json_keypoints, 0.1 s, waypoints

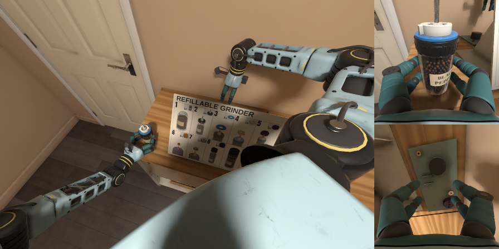R 411 -494 1042, 0 0 -100, 49 -87 0, 60, tips 19 -38 131, 19 38 131, -19 38 131, -19 -38 131. L 496 -75 929, 48 -86 -17, -88 -48 0, 49, tips 18 32 131, 19 -33 131, -19 -34 131, -19 33 131. Base. Head -35 57. Camera 110 -42 1555, 45 -31 -84, -57 -82 0
{"right": {"points": [410.5, -494.7, 1162.4, 391.2, -459.5, 1042.5, 430.2, -529.1, 1042.3], "thumb": [19.0, -38.0, 130.8], "index": [18.6, 38.0, 130.6], "middle": [-18.6, 38.5, 131.3], "ring": [-18.6, -38.0, 130.6]}, "left": {"points": [438.6, 28.4, 949.8, 465.5, -91.7, 929.0, 525.9, -58.4, 929.1], "thumb": [18.4, 32.0, 130.7], "index": [18.6, -33.3, 130.6], "middle": [-18.6, -34.0, 130.7], "ring": [-18.6, 32.6, 130.6]}, "base": [0.0, 0.0, 0.000], "head": [-0.605, 0.992]}

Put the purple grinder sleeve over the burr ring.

{"right": {"points": [370.8, -537.8, 1131.7, 351.1, -503.3, 1011.7, 390.8, -572.1, 1011.7], "thumb": [19.0, -37.9, 130.8], "index": [18.6, 38.0, 130.5], "middle": [-18.6, 38.4, 131.4], "ring": [-18.6, -38.6, 130.6]}, "left": {"points": [438.2, 28.1, 947.5, 471.0, -88.7, 927.0, 518.8, -62.6, 927.5], "thumb": [19.1, -0.3, 120.4], "index": [17.6, 17.5, 102.8], "middle": [-19.6, 16.9, 103.7], "ring": [-19.6, -16.7, 103.7]}, "base": [0.0, -0.4, 0.001], "head": [-0.603, 0.991]}
